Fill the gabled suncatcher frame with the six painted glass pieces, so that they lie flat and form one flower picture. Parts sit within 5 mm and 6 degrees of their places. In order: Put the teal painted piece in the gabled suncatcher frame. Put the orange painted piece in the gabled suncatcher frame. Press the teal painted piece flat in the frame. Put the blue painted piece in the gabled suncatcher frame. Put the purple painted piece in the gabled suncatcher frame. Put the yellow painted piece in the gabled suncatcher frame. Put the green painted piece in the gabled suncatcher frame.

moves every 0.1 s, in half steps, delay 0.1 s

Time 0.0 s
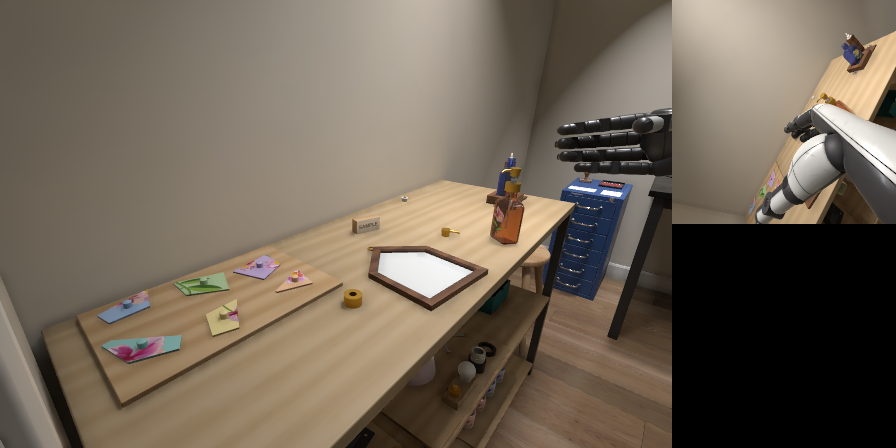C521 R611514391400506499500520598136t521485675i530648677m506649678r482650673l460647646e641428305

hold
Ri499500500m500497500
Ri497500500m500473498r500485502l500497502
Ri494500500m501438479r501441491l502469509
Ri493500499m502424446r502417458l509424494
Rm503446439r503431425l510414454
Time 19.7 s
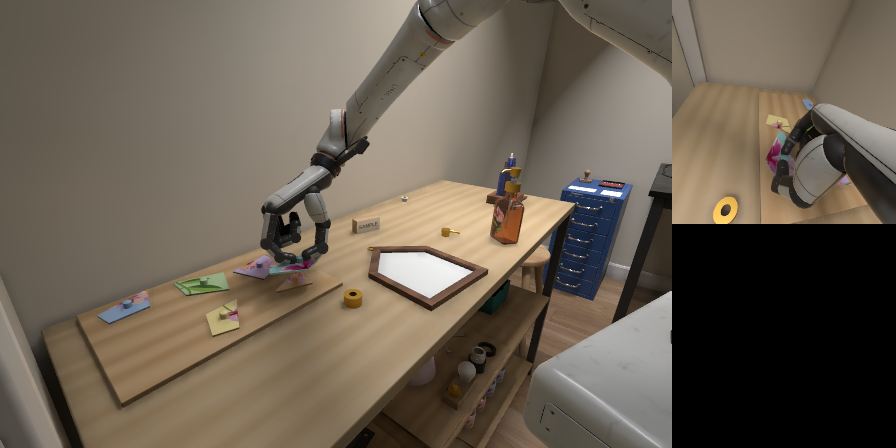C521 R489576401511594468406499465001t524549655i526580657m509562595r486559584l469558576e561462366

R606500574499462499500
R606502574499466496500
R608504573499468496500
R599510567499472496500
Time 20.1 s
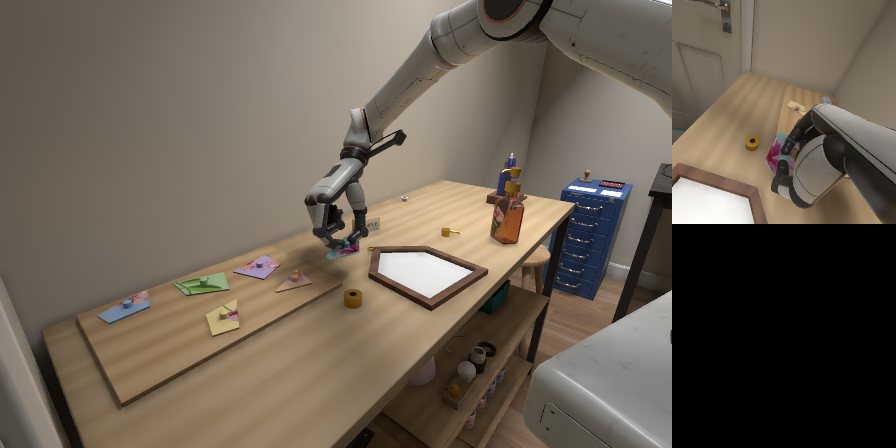C521 R512576418519594472419499441001t524549655i526580657m509562595r486559584l469558576e567472376

R590518562499478496500
R570530545499486496500
R549540530499490496500
R523538514
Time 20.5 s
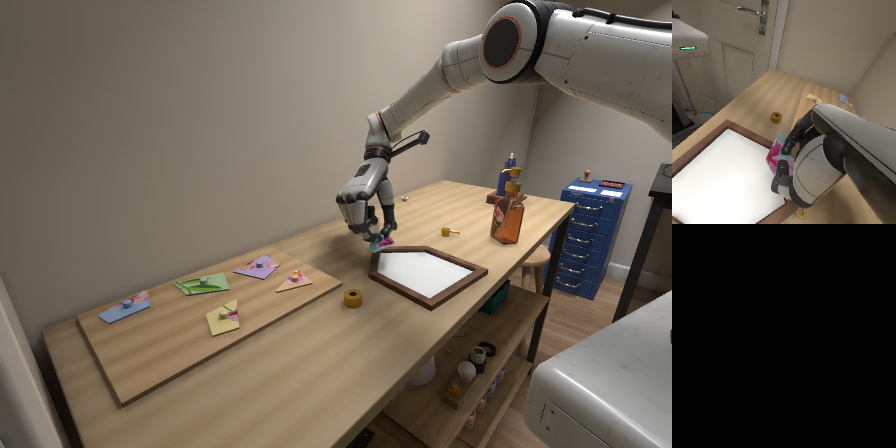C521 R531580431524594475429499429001t524549655i526580657m509562595r486559584l469558576e572485384

R507528504
R503516500501500499500
R501508499i500498499l501500500
R501504499m500500501r500500501l501500501
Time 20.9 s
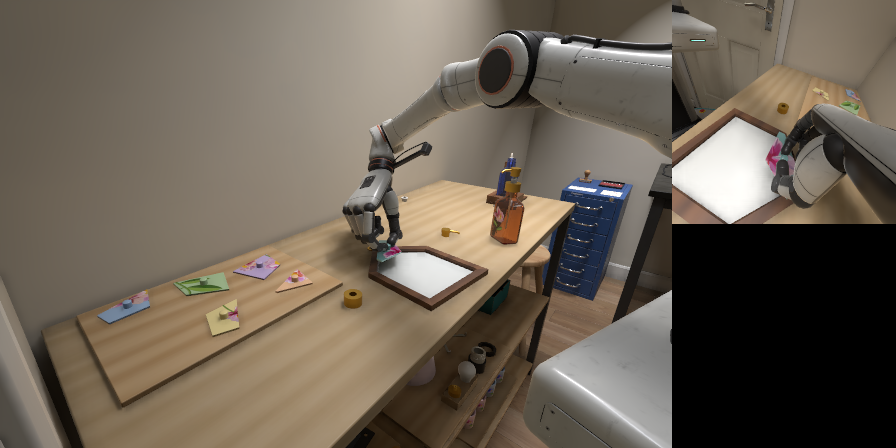C521 R534586433525593475431500428001t524549655i526580657m509562595r486559584l469558576e572492386

hold
hold
hold
hold
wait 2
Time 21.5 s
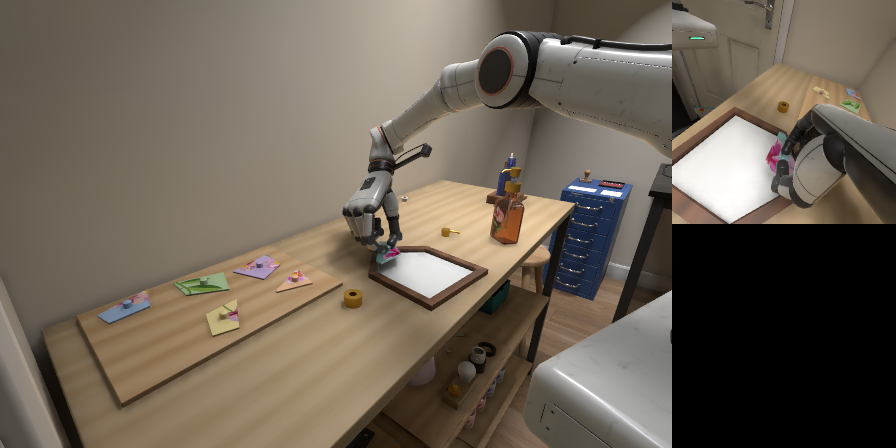C521 R534587433526593475431500428001t524549655i526581657m509562596r486559585l470558577e572492386

R500500497
hold
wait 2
R507500490
R511506480500498500500
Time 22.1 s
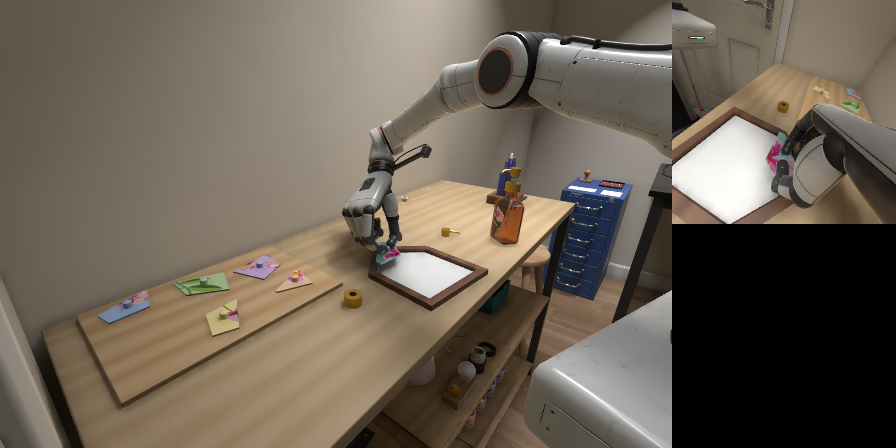C521 R534587433526593475431500428001t524549655i526581657m509562596r486559585l470558577e572492386

R511512480
R508516486
R505516491
R503512497
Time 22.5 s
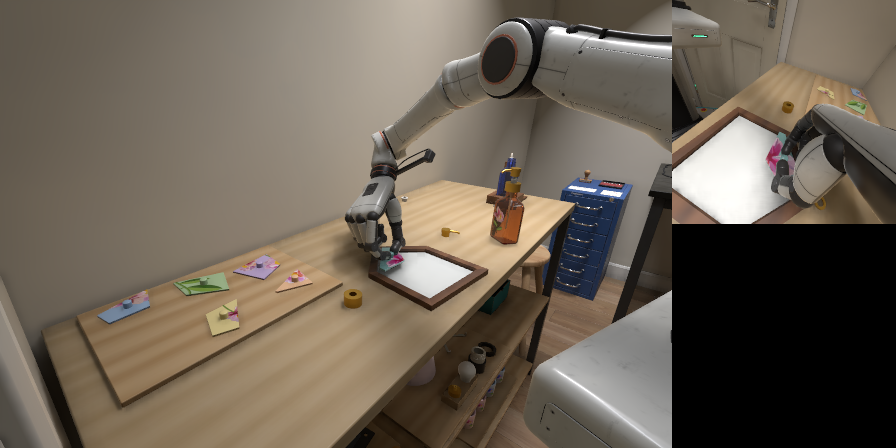C521 R536590429526593476432500427001t524549655i526581657m509562596r486559585l470558577e572488385

R501508499
R500508500
R497508500
R494506503
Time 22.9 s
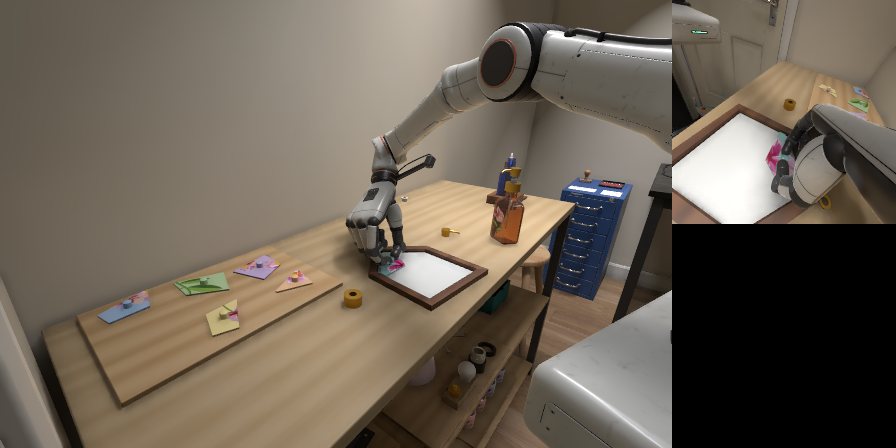C521 R536593429526593475432500427001t524549655i526581657m509562596r486559585l470558577e572490385

R492504503
R492504503
R496506501
Rm500500501
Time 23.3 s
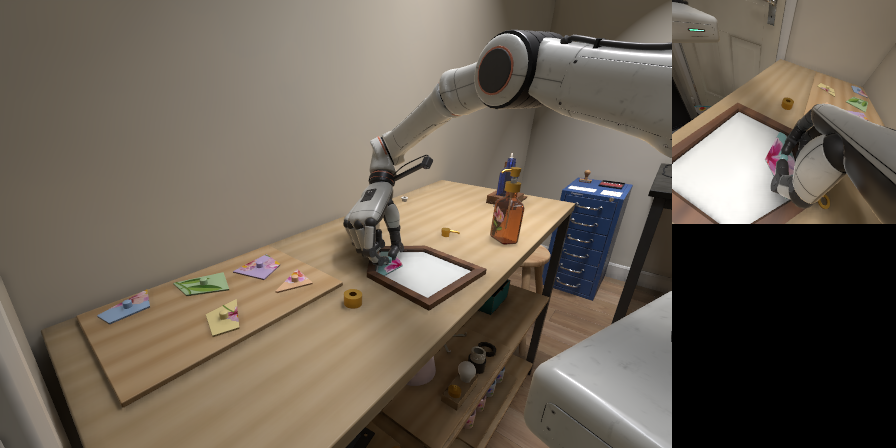C521 R534593430526593476431500427001t525549654i526580657m509562596r486559585l470558577e571492386

Ri500497499
R503506497m500500499r500500499
Rl500500499
hold
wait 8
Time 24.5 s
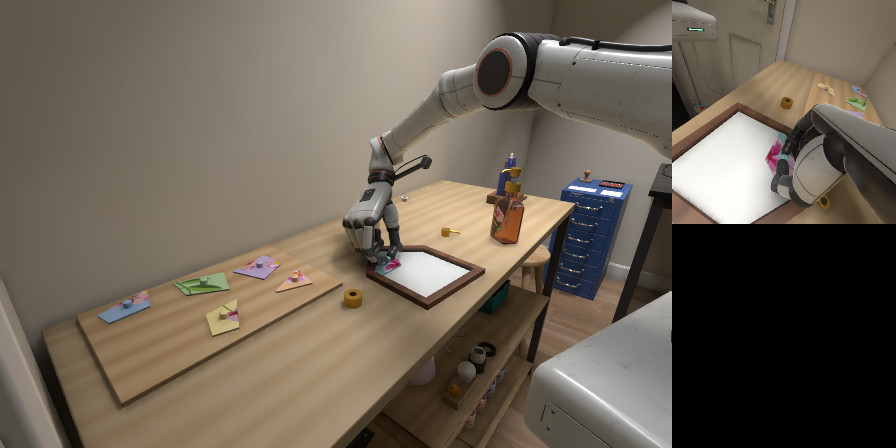C521 R534593430526594476431500427001t525549654i526580656m509562595r486559584l469558576e571492386

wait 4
R501506496500498500500
R501504493500492500500
R500502492500488500500
hold
R501502496500500500500
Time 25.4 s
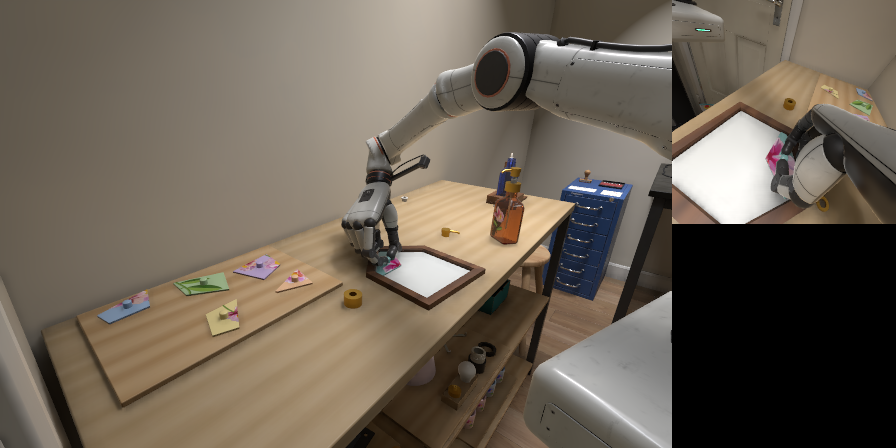C521 R534593430527594477435500424001t525549654i526580656m509562595r486559584l469558576e570493385

R506502503500510500500
R507502507500520500500
R506502506500516500500
R504504501500504500500
